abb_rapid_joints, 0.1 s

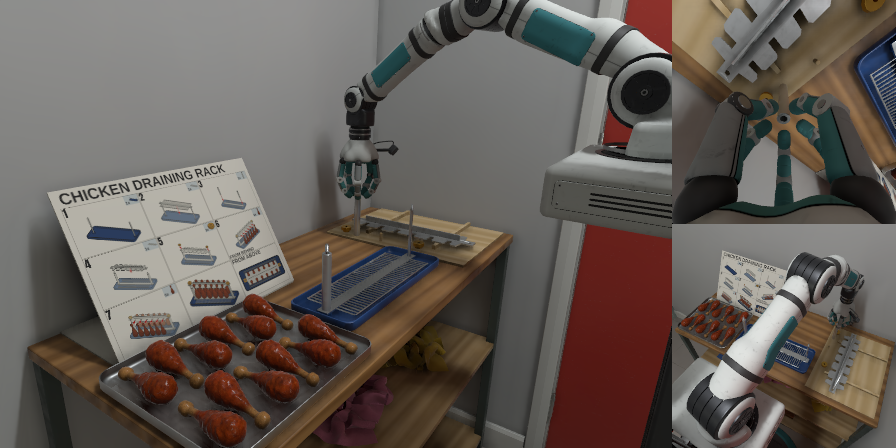R joints 10 57 68 0 55 -96, 720 -109 914, -1 0 -100, 7 100 0, 33, tips 0 -24 146, 23 -8 146, 15 20 146, -14 20 147, -23 -7 146. Torso joints 745. Base. Camera -10 964 1234, 57 -76 -30, -80 -60 2
MoveAbsJ [9.5,57.2,68.5,0.2,54.7,-95.9], vmax, fine, tool0;
g_MoveTo 32.6;
Set_thumb [0.0,-24.3,146.3];
Set_index [22.8,-7.9,146.4];
Set_middle [14.5,19.6,146.2];
Set_ring [-14.1,19.7,146.7];
Set_little [-22.9,-7.4,146.2];
Set_torso [745.1];
Set_base [0.0,0.0,0.0];

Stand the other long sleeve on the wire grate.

MoveAbsJ [9.5,58.7,68.4,0.1,52.9,-95.9], vmax, fine, tool0;
g_MoveTo 33.1;
Set_index [24.0,-7.6,145.9];
Set_middle [14.9,20.4,146.2];
Set_ring [-14.2,20.0,146.8];
Set_little [-23.0,-7.3,146.2];
Set_base [-0.1,0.1,0.0];
